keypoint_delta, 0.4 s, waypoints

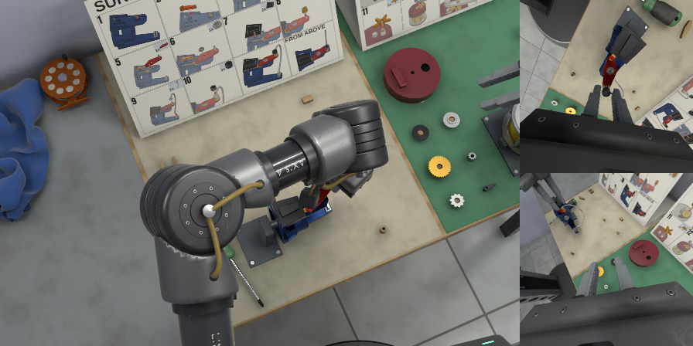R 360 1159 515, -71 71 -2, -2 1 100, 30. L 104 1201 384, 0 100 0, -72 0 70, 21. Base. Camera 1372, -1 95 31, 100 1 0

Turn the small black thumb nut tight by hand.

R499500500 L500500501492500486508499510 B500500500
